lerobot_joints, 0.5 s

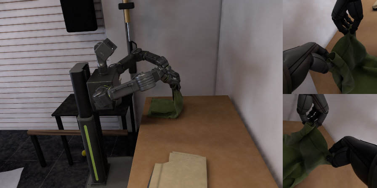R joints 117 21 -108 105 68 -60 78, 537 30 219, 12 4 -99, 95 30 12, 0, tips 12 41 100, 16 50 106, 3 48 104, -11 44 102, -24 45 92. L joints 113 53 -106 111 80 -48 34, 551 142 220, 11 -7 -99, -85 51 -13, 0, tips 14 -40 101, 18 -51 106, 3 -48 105, -11 -44 102, -24 -45 92. Torso joints 626. Base. Camera 384 -1382 888, -6 90 -43, 100 2 -8
{"right_j1.pos": 116.6, "right_j2.pos": 20.6, "right_j3.pos": -108.0, "right_j4.pos": 105.5, "right_j5.pos": 67.6, "right_j6.pos": -60.2, "right_j7.pos": 78.3, "right_grip.pos": 0, "right_thumb_x.pos": 12.5, "right_thumb_y.pos": 41.2, "right_thumb_z.pos": 100.5, "right_index_x.pos": 16.4, "right_index_y.pos": 50.4, "right_index_z.pos": 105.7, "right_middle_x.pos": 3.2, "right_middle_y.pos": 48.1, "right_middle_z.pos": 104.3, "right_ring_x.pos": -11.0, "right_ring_y.pos": 44.2, "right_ring_z.pos": 102.5, "right_little_x.pos": -23.5, "right_little_y.pos": 45.2, "right_little_z.pos": 91.8, "left_j1.pos": 112.8, "left_j2.pos": 52.9, "left_j3.pos": -106.0, "left_j4.pos": 110.8, "left_j5.pos": 80.3, "left_j6.pos": -48.0, "left_j7.pos": 34.4, "left_grip.pos": 0, "left_thumb_x.pos": 14.4, "left_thumb_y.pos": -40.0, "left_thumb_z.pos": 101.1, "left_index_x.pos": 18.1, "left_index_y.pos": -51.2, "left_index_z.pos": 105.7, "left_middle_x.pos": 3.3, "left_middle_y.pos": -47.7, "left_middle_z.pos": 104.7, "left_ring_x.pos": -10.7, "left_ring_y.pos": -43.6, "left_ring_z.pos": 102.3, "left_little_x.pos": -23.7, "left_little_y.pos": -44.9, "left_little_z.pos": 91.8, "t1.pos": 626.1, "forward.pos": 0.0, "left.pos": 0.0, "turn_left.pos": 0.0}

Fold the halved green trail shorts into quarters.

{"right_j1.pos": 113.4, "right_j2.pos": 15.9, "right_j3.pos": -107.2, "right_j4.pos": 92.9, "right_j5.pos": 70.5, "right_j6.pos": -56.6, "right_j7.pos": 68.9, "right_grip.pos": 1, "right_thumb_x.pos": 15.5, "right_thumb_y.pos": 55.0, "right_thumb_z.pos": 93.0, "right_index_x.pos": 16.4, "right_index_y.pos": 34.4, "right_index_z.pos": 99.4, "right_middle_x.pos": 3.8, "right_middle_y.pos": 43.0, "right_middle_z.pos": 102.0, "right_ring_x.pos": -11.0, "right_ring_y.pos": 44.2, "right_ring_z.pos": 102.3, "right_little_x.pos": -23.5, "right_little_y.pos": 45.2, "right_little_z.pos": 91.8, "left_j1.pos": 112.2, "left_j2.pos": 50.3, "left_j3.pos": -107.1, "left_j4.pos": 101.4, "left_j5.pos": 84.6, "left_j6.pos": -46.1, "left_j7.pos": 28.0, "left_grip.pos": 0, "left_thumb_x.pos": 15.3, "left_thumb_y.pos": -55.2, "left_thumb_z.pos": 92.9, "left_index_x.pos": 16.9, "left_index_y.pos": -36.0, "left_index_z.pos": 99.8, "left_middle_x.pos": 3.4, "left_middle_y.pos": -41.9, "left_middle_z.pos": 101.7, "left_ring_x.pos": -10.7, "left_ring_y.pos": -43.6, "left_ring_z.pos": 102.3, "left_little_x.pos": -23.6, "left_little_y.pos": -44.8, "left_little_z.pos": 91.8, "t1.pos": 625.6, "forward.pos": -36.7, "left.pos": 1.7, "turn_left.pos": -1.8}
